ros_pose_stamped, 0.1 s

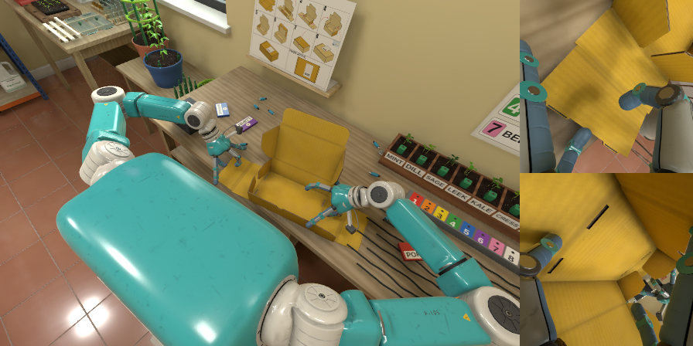R 404 -145 59, -6 70 -71, -7 71 70, 105, tips 0 -66 121, 100 0 105, 0 53 123, -93 0 110. L 365 171 33, 6 -53 -85, 11 -84 53, 46, tips 0 26 111, 92 0 112, 0 -33 113, -94 0 111. Base. Camera -51 -229 733, 51 34 -79, 59 -81 3
right_pose: {position: {x: 0.4040, y: -0.1448, z: 0.0588}, orientation: {x: 0.044, y: -0.925, z: -0.377, w: 0.016}}
right_gripper: {position: 0.1054}
right_thumb: {thumb_x: 0.0000, thumb_y: -0.0662, thumb_z: 0.1212}
right_index: {index_x: 0.1001, index_y: 0.0000, index_z: 0.1047}
right_middle: {middle_x: 0.0000, middle_y: 0.0526, middle_z: 0.1231}
right_ring: {ring_x: -0.0935, ring_y: 0.0000, ring_z: 0.1096}
left_pose: {position: {x: 0.3646, y: 0.1707, z: 0.0330}, orientation: {x: 0.960, y: 0.061, z: 0.013, w: 0.274}}
left_gripper: {position: 0.0456}
left_thumb: {thumb_x: 0.0000, thumb_y: 0.0261, thumb_z: 0.1109}
left_index: {index_x: 0.0924, index_y: 0.0000, index_z: 0.1118}
left_middle: {middle_x: 0.0000, middle_y: -0.0330, middle_z: 0.1133}
left_ring: {ring_x: -0.0938, ring_y: 0.0000, ring_z: 0.1108}
base: {forward: 0.0000, left: 0.0000, turn_left: 0.000}

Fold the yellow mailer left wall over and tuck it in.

right_pose: {position: {x: 0.4022, y: -0.1436, z: 0.0515}, orientation: {x: 0.055, y: -0.923, z: -0.381, w: 0.020}}
right_gripper: {position: 0.1203}
right_thumb: {thumb_x: 0.0000, thumb_y: -0.0744, thumb_z: 0.1192}
right_index: {index_x: 0.1002, index_y: 0.0000, index_z: 0.1043}
right_middle: {middle_x: 0.0000, middle_y: 0.0529, middle_z: 0.1234}
right_ring: {ring_x: -0.0920, ring_y: 0.0000, ring_z: 0.1107}
left_pose: {position: {x: 0.3666, y: 0.1558, z: 0.0534}, orientation: {x: 0.959, y: 0.061, z: 0.015, w: 0.278}}
left_gripper: {position: 0.0310}
left_index: {index_x: 0.0961, index_y: 0.0000, index_z: 0.1083}
left_middle: {middle_x: 0.0000, middle_y: -0.0174, middle_z: 0.1082}
left_ring: {ring_x: -0.0967, ring_y: 0.0000, ring_z: 0.1078}
